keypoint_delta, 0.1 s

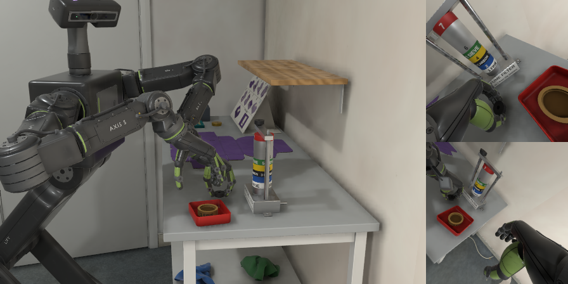R -37 387 1042, 1 100 0, 92 -1 39, 71, tips 15 4 124, 21 90 126, 4 90 125, -12 90 122, -27 90 109. L 21 527 1327, 5 100 1, -99 5 -12, 24, tips 15 -26 124, 24 -65 125, 6 -65 125, -10 -42 57, -22 -41 51. Base. Camera 558, 0 27 96, 100 0 0

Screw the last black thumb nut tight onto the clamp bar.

R500500500504500502496500498t500500500i500500500m500500500r500500500l500502500 L501482500514499502485501498t502483495i499509497m500507498r500500500l500500500 B500500500
